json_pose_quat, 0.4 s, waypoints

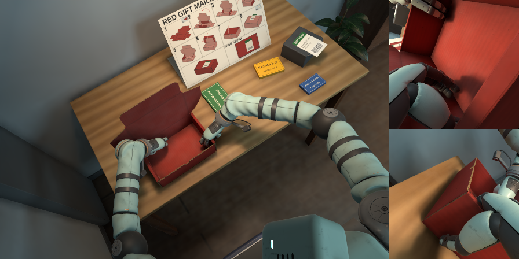R 568 -71 800, 5 15 -99, -2 99 15, 7, tips 13 29 104, 18 49 105, 4 49 105. L 660 112 800, 33 12 -94, -4 99 11, 44, tips 12 -11 104, 18 -66 105, 3 -68 105. Base. Camera 179 91 1811, 42 -13 -90, -51 -85 -12
{"right": {"position": [0.568, -0.071, 0.800], "rotation": [0.025, -0.006, 0.997, 0.074], "gripper": 0.007, "thumb": [0.013, 0.029, 0.104], "index": [0.018, 0.049, 0.105], "middle": [0.004, 0.049, 0.105]}, "left": {"position": [0.660, 0.112, 0.800], "rotation": [0.166, -0.012, 0.984, 0.059], "gripper": 0.044, "thumb": [0.012, -0.011, 0.104], "index": [0.018, -0.066, 0.105], "middle": [0.003, -0.068, 0.105]}, "base": [0.000, 0.000, 0.000]}

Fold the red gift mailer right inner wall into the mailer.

{"right": {"position": [0.569, -0.070, 0.808], "rotation": [0.026, -0.007, 0.998, 0.053], "gripper": 0.013, "thumb": [0.013, 0.027, 0.104], "index": [0.018, 0.052, 0.105], "middle": [0.004, 0.052, 0.105]}, "left": {"position": [0.635, 0.110, 0.831], "rotation": [0.168, 0.002, 0.984, 0.061], "gripper": 0.045, "thumb": [0.013, -0.011, 0.104], "index": [0.018, -0.068, 0.105], "middle": [0.003, -0.068, 0.106]}}
